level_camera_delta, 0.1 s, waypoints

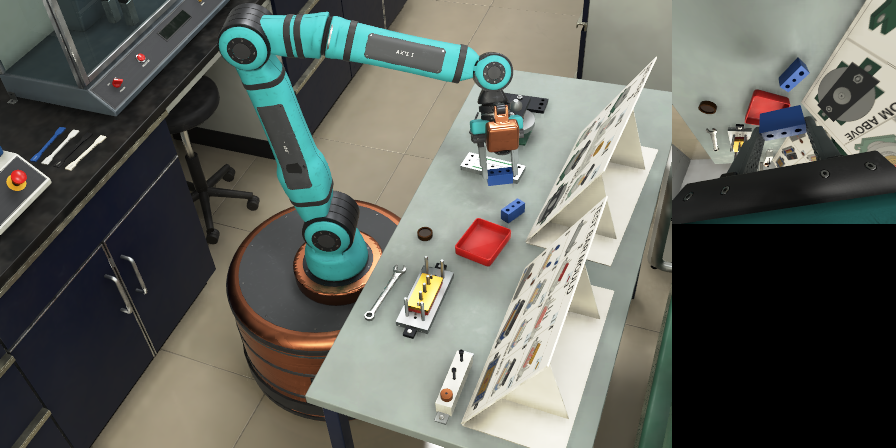R 216 1234 1394, 1 86 -52, 100 0 3, 56. Camera 1370, -9 69 72, 99 13 0

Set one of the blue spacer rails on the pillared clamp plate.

R375501360499539501485
